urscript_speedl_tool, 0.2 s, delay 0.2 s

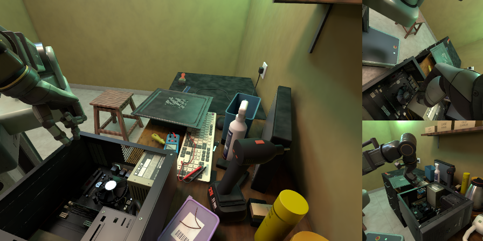R -256 278 314, 30 90 -31, 11 29 95, 6, tips 15 32 124, 15 62 126, 6 43 74, -10 41 66. Camera 523, 1 58 81, 100 -2 0

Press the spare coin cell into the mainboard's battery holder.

halt
